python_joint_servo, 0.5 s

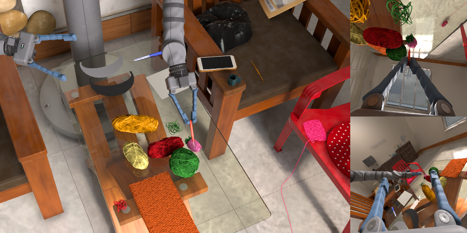R joints -21 47 -8 104 -41 38 -101, 454 -257 331, 68 73 -7, 66 -65 -39, 124. L joints 48 -1 -90 23 -22 -14 107, 737 36 108, 78 -23 -59, 28 96 0, 6. Camera 1523 -622 1465, -48 37 -80, 56 83 4
right.servo_j([-0.364, 0.815, -0.136, 1.811, -0.712, 0.669, -1.761])
right.gripper.move(0.124)
left.servo_j([0.830, -0.026, -1.563, 0.399, -0.380, -0.250, 1.867])
left.gripper.move(0.006)

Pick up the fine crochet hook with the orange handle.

left.servo_j([0.881, 0.067, -1.712, 0.585, 0.071, -0.358, 1.643])
left.gripper.move(0.000)
